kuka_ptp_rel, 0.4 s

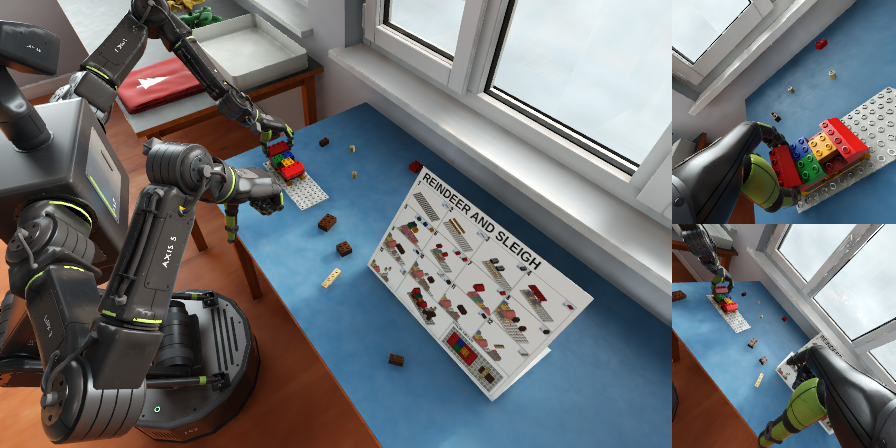R joints 108 72 -69 121 103 -83 19, 380 -245 337, 0 0 -100, 83 56 0, 72, tips 15 -12 123, 15 105 124, 6 44 75, -10 40 67, -21 38 64. L joints -59 135 30 114 46 -47 107, 498 278 65, 1 0 -100, -96 -27 -1, 57, tips 13 -11 124, 24 -83 125, 5 -83 124, -10 -43 56, -22 -42 51. Torso joints 327. Base. Camera 379 -759 875, 18 63 -75, 95 -30 -2

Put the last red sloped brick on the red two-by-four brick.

R: PTP_REL {A1 -1.90, A2 1.52, A3 -1.01, A4 0.02, A5 -2.91, A6 1.57, A7 0.46}
R: GRIP(53.1)
R: SET_thumb({thumb_x 0.3, thumb_y 13.7, thumb_z 1.3})
R: SET_index({index_x -0.1, index_y -14.5, index_z 1.7})
R: SET_little({little_x -0.2, little_y 0.1, little_z -1.9})
L: PTP_REL {A1 1.76, A2 -0.57, A3 -0.48, A4 0.68, A5 1.25, A6 0.00, A7 -1.25}
L: GRIP(42.5)
L: SET_thumb({thumb_x -1.8, thumb_y 8.5, thumb_z 2.9})
L: SET_index({index_x -0.8, index_y -3.9, index_z 0.9})
L: SET_middle({middle_x -0.7, middle_y -4.6, middle_z 1.1})
SET_base({forward 0.2, left 0.0, turn_left -0.05})
